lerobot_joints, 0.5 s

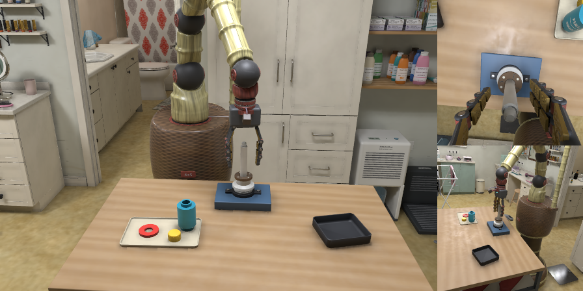R joints -24 9 27 99 0 45 -160, 504 215 1012, -1 0 -100, 8 -100 0, 76. Torso joints 250. Base. Camera 1662 164 1545, -92 -2 -39, -2 100 -1
{"j1.pos": -24.2, "j2.pos": 8.9, "j3.pos": 27.2, "j4.pos": 99.5, "j5.pos": 0.2, "j6.pos": 44.9, "j7.pos": -160.4, "grip.pos": 58, "t1.pos": 249.7, "forward.pos": 0.0, "left.pos": 0.0, "turn_left.pos": 0.0}

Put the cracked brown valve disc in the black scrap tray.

{"j1.pos": -24.3, "j2.pos": 11.3, "j3.pos": 29.6, "j4.pos": 99.7, "j5.pos": 0.2, "j6.pos": 39.6, "j7.pos": -160.3, "grip.pos": 58, "t1.pos": 250.5, "forward.pos": 0.0, "left.pos": -0.1, "turn_left.pos": 0.0}
